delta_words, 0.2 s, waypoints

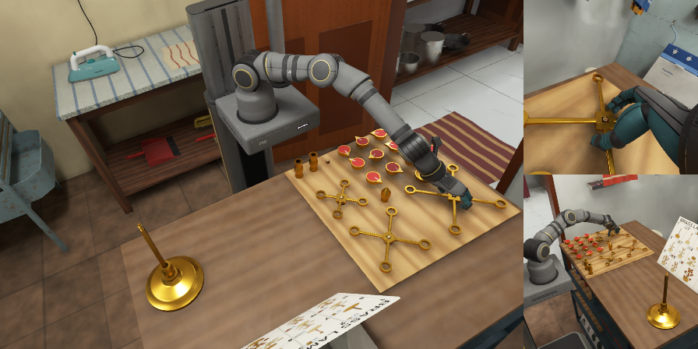R 446 802 638, 30 92 23, 61 0 -79, 54, tips 13 6 104, 18 72 105, 4 73 105. Base. Camera 830, -9 71 70, 99 12 0

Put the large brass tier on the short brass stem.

R right 0 tipaway 0 close 8t500505500i500496500m500496500 B500500500
